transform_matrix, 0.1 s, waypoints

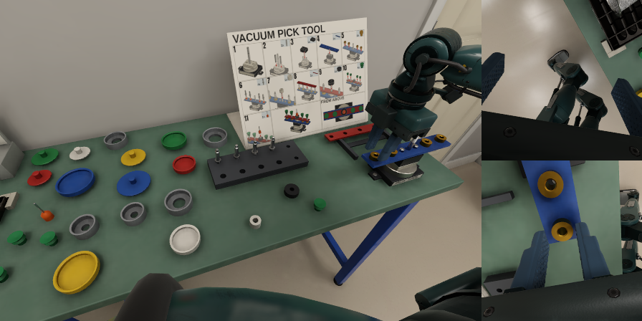R 378 -431 102, 0 0 -100, -100 -1 0, 29. L 252 479 217, 1 1 -100, 70 -71 0, 110. Base. Head -18 45. Camera 106 -25 454, 67 -22 -71, -31 -95 0
right matrix: 0.010 -1.000 -0.002 0.378 -1.000 -0.010 -0.001 -0.431 0.001 0.002 -1.000 0.102; gripper: 0.029
left matrix: 0.712 0.702 0.008 0.252 0.702 -0.712 0.006 0.479 0.010 0.002 -1.000 0.217; gripper: 0.110
base: 0.000 0.000 0.000
head: -0.314 0.787

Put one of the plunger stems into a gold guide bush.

right matrix: 0.011 -1.000 0.005 0.413 -1.000 -0.011 0.009 -0.391 -0.009 -0.005 -1.000 0.112
left matrix: 0.716 0.698 0.005 0.252 0.698 -0.716 0.002 0.479 0.005 0.002 -1.000 0.217
head: -0.313 0.787
